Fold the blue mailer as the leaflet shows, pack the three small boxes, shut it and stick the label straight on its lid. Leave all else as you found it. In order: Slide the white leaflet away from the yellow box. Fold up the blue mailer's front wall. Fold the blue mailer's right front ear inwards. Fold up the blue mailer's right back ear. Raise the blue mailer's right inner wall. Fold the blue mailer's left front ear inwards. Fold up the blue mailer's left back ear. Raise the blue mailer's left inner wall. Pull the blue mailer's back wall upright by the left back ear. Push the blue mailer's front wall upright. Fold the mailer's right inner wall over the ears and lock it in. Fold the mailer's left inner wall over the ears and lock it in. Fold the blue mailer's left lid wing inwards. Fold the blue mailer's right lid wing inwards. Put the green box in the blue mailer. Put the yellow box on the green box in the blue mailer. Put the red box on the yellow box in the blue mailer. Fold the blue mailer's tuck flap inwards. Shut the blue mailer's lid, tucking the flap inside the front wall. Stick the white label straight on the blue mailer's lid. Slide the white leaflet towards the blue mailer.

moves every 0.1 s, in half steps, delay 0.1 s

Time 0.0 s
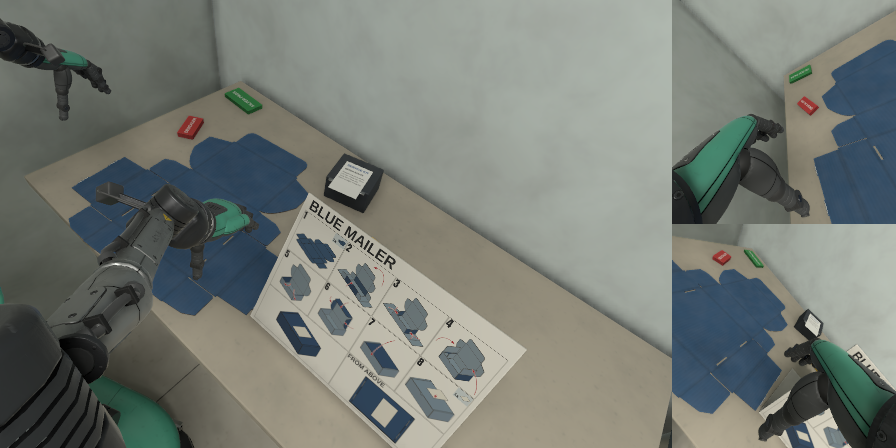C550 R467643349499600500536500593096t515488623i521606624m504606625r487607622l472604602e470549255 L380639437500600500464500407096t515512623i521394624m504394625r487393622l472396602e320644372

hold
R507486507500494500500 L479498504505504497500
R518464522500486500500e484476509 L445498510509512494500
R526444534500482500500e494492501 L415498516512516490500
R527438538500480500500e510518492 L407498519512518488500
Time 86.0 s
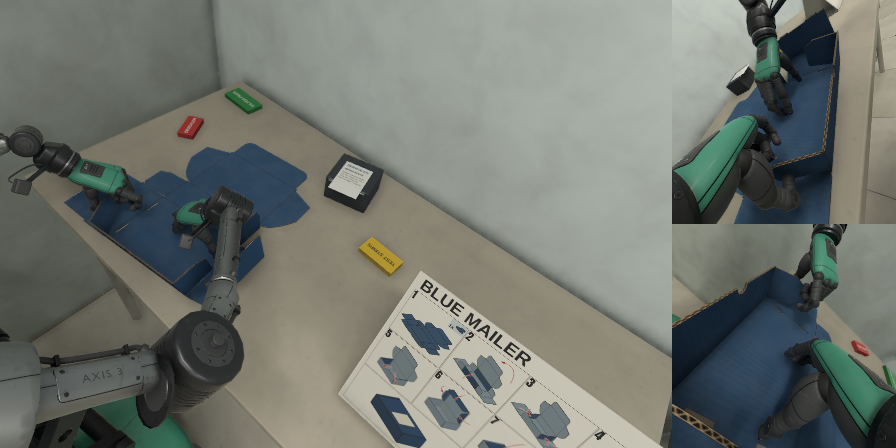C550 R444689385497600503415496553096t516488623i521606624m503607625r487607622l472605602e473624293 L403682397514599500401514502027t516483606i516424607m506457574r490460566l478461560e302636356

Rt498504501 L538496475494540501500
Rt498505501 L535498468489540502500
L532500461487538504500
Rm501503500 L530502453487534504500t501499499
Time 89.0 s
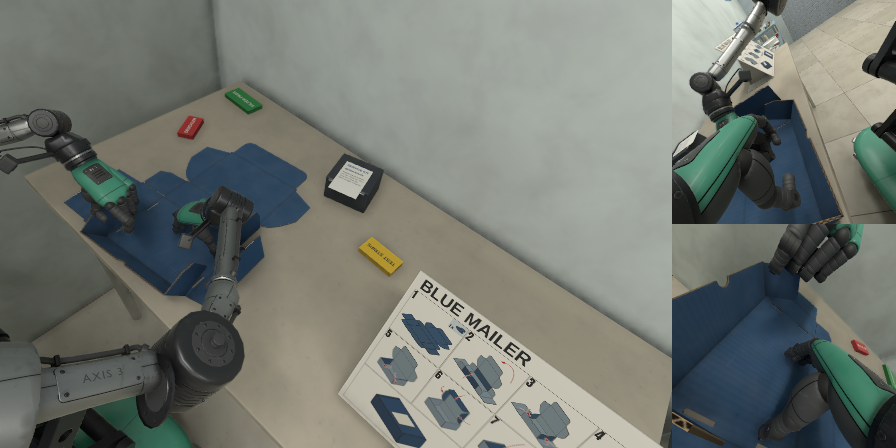C550 R444689385498600503416496553096t515487622i521606624m504607625r487607622l472605602e473624293 L410668376508599486414514548027t516483606i516424607m506456574r490460566l478461560e311634364

hold
Rt496506501m501498501
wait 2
R499528496 L497500528502498500500
R499530496 L489500565504494499500
R499532496t495505500 L484500595508490500500
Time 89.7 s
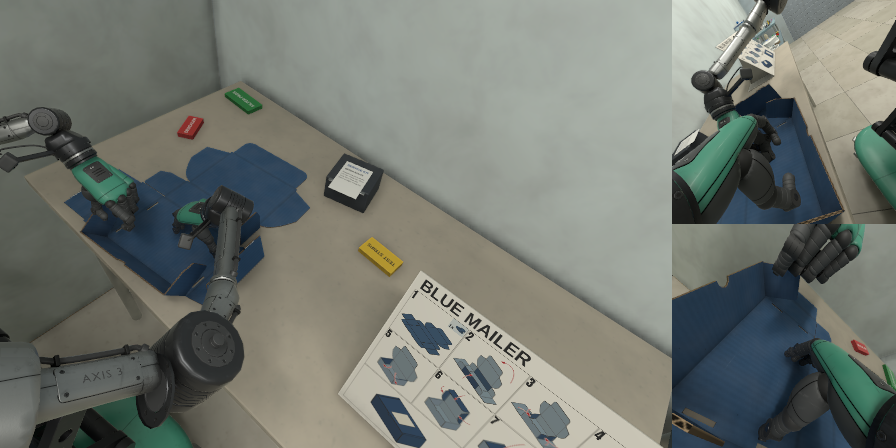C550 R444689385498600503416497553096t515487622i521606624m504607625r487607622l472605602e473624293 L410668379508599487413513548027t517483606i516424607m506456574r490460566l478461560e311634364

R499534494 L482502604508488500500
R499536494t495506501 L486504605508486500500
Rt495506501m501497502 L488508606508486500500
L494516605506484501500
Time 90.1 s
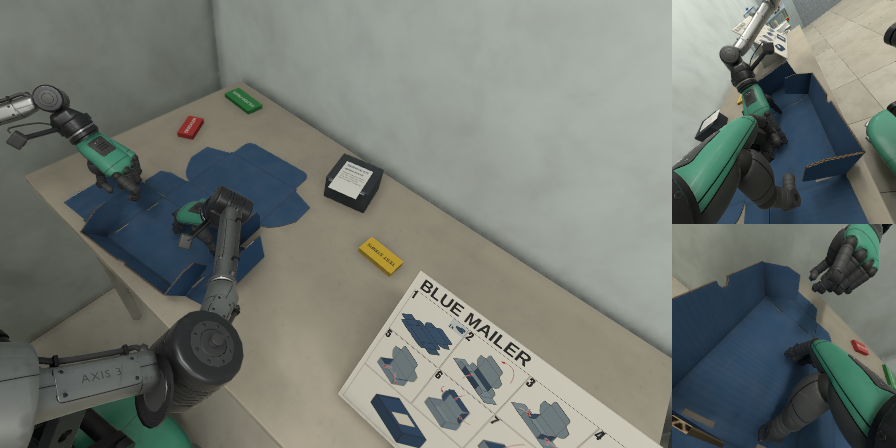C550 R444689386498600503416497553096t515486622i521606624m504606625r487607622l472605602e473624293 L406669398510599493409512541027t517483606i516424607m506456574r490460566l478461560e312631368

L498522606506482503500
Rm501498502 L502532604504480503500
L506538605504478503500
L508544604502478502500
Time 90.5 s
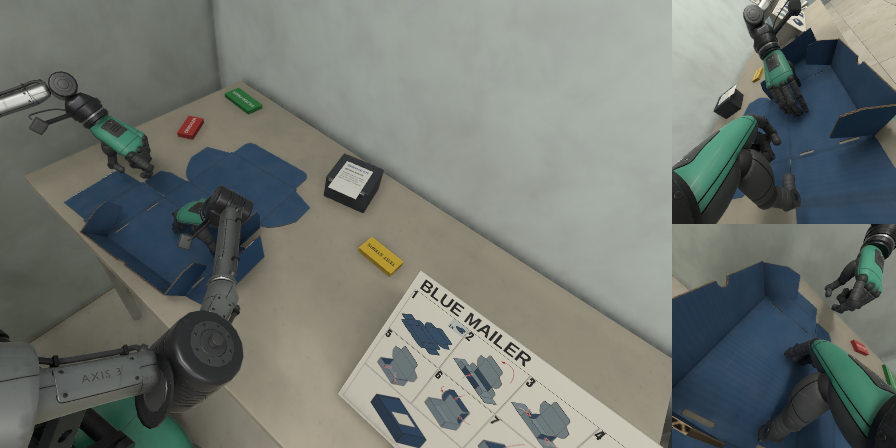C550 R444689386498600503416496553096t515487622i521606624m504606625r487607622l472605602e473624293 L405673419509600497405510529027t517483606i516424607m506456574r490460566l478461560e319628372

L510546598502478502500
L507556577502482502500
Rt494506501 L505566546
L504564519504496501500
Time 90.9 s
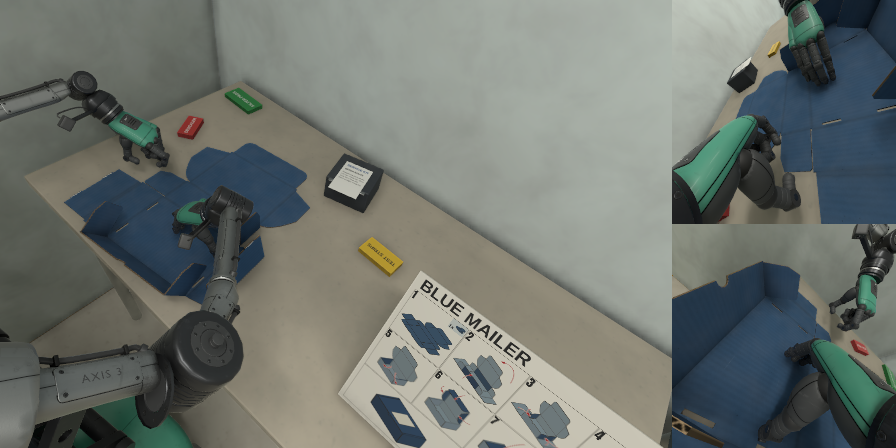C550 R444689386498600503416497553096t515487622i521606624m504606625r487607622l472605602e473624293 L407683435508600498402509517027t517483606i516424607m506456574r490460566l478461560e331624377

Rm501498503 L505548507
L504534503
Rt495507501 L504526503
L504518503
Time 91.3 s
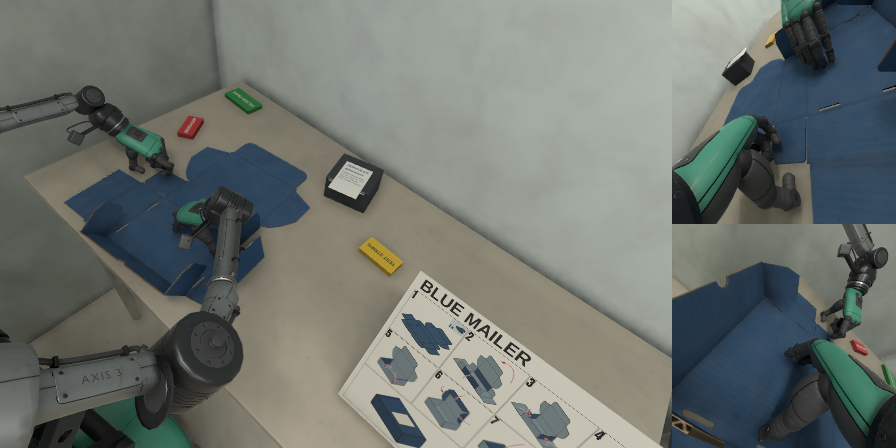C550 R444689386497600503416496554096t515487622i521606624m504606626r487607622l472605602e473624293 L407692436508600499402508516027t517483606i516424607m506456574r490460566l478461560e338624377

hold
Rm501498501
hold
hold
hold
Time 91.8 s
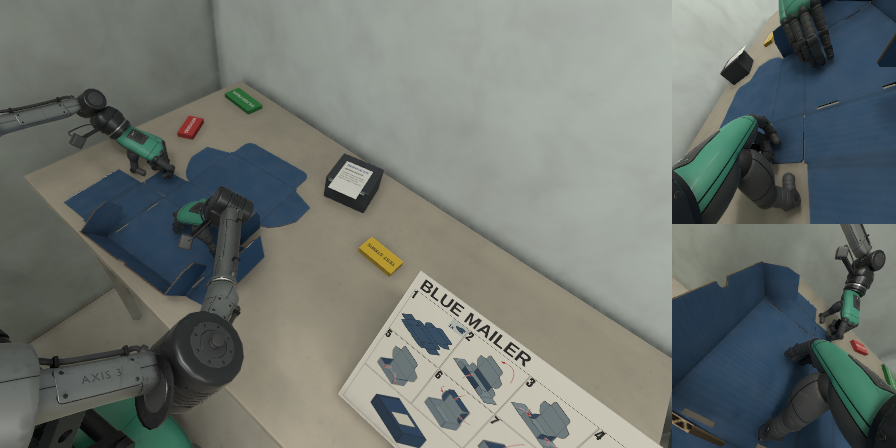C550 R444689385498600503416496554096t515487622i521606624m504607625r487607622l472605602e473624293 L408693436508600499402508516027t517483606i516424607m506456574r490460566l478461560e338624377

Rt496506501
Rm500497502 L501506504
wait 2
Lt499500500
hold
L506504501
Rt497506501 L511504498
L515504497
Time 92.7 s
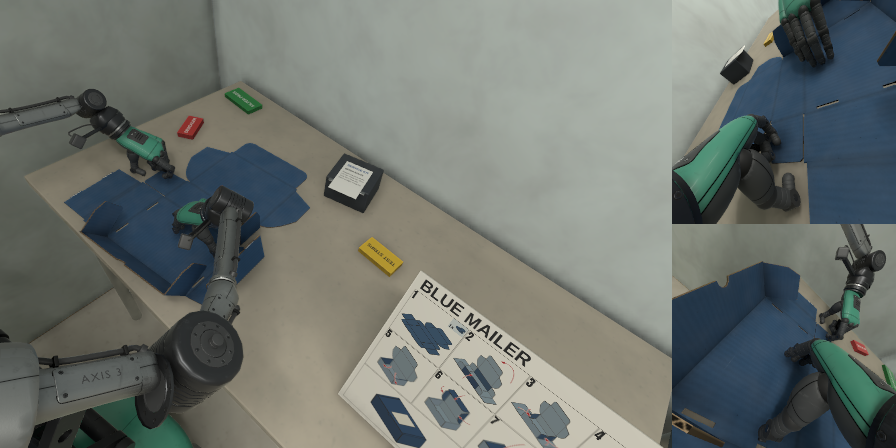C550 R444689386498600503415496553096t515487622i521606624m504606625r487607622l472605602e473624293 L408693436508600500402508516027t516482606i516424607m506456574r490460566l478461560e338624377

L513504496
L509504498
hold
hold
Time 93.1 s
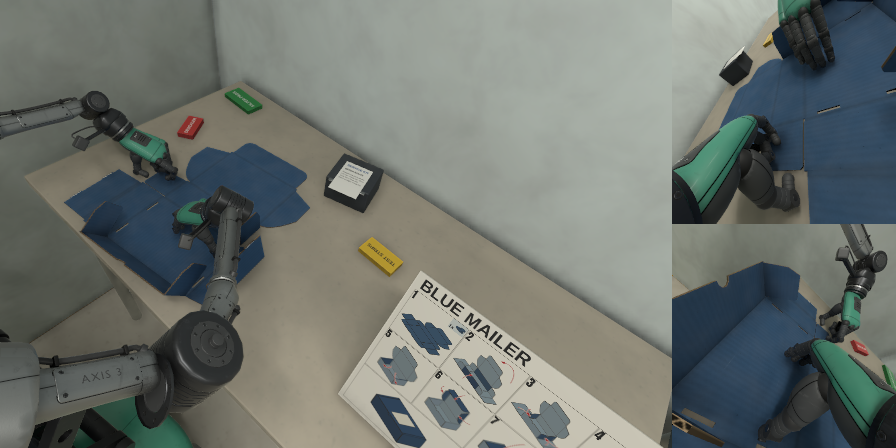C550 R444689386498600503415496553096t516487622i521606624m504606625r487607622l472605602e473624293 L410693435508600500402508516027t516482606i516424607m506456574r490460566l478461560e338625376

hold
Lt501501500
L504504503
L506504501
Rm501497501
L506504503
L504504503
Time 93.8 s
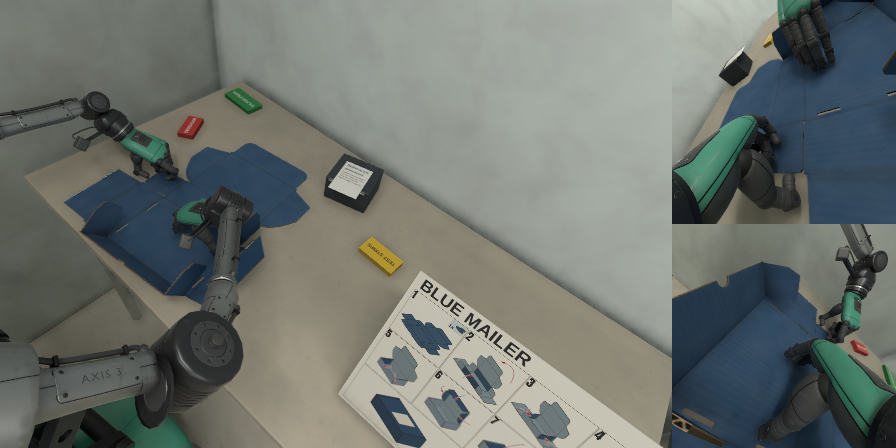C550 R444689386498600503415496553096t516487622i521606624m504606625r487607622l472605602e473624293 L410693434508600500402508516028t516483607i516424607m506456574r490460566l478461560e339625376

R499534494
hold
Rm500497502
hold
Rm500497503 L504504503t500499500
L506504501
hold
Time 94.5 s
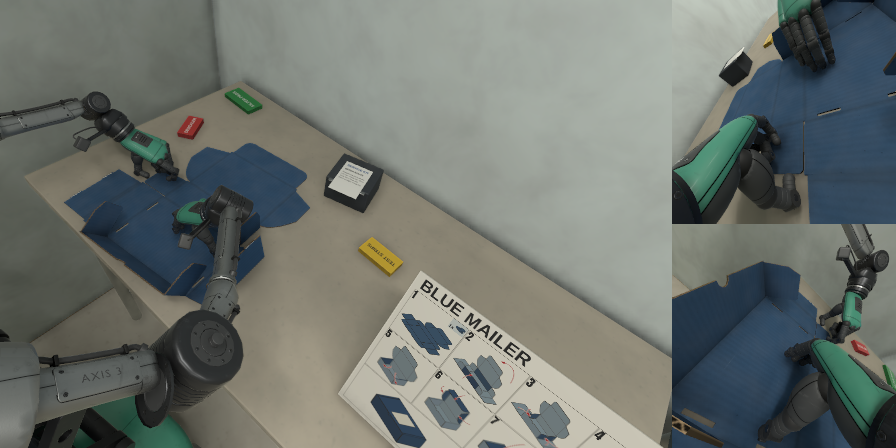C550 R444689386498600503415496553096t516487622i521606624m504606625r487607622l472605602e473624293 L411693434508600500402508516027t516483607i516424607m506456574r490460566l478461560e339625376

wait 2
Rm501498502 L506502501
L508500500
L508494500t500499499
L508484500t500499499
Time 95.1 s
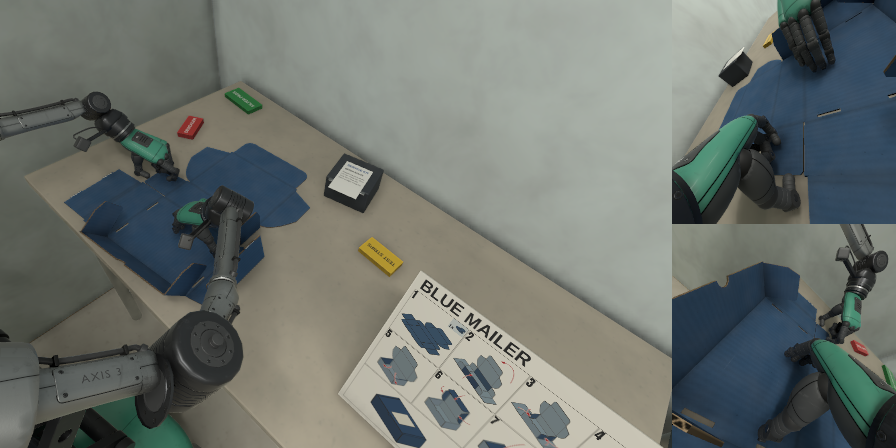C550 R444689386497600503415496553096t516487622i521606624m504606625r487607622l472605602e473624293 L411692434508600500402508516028t516483607i516424607m506456574r490460566l478461560e338625376

L510476500
L513472498
L515472497
L517472495498500500500t501498498
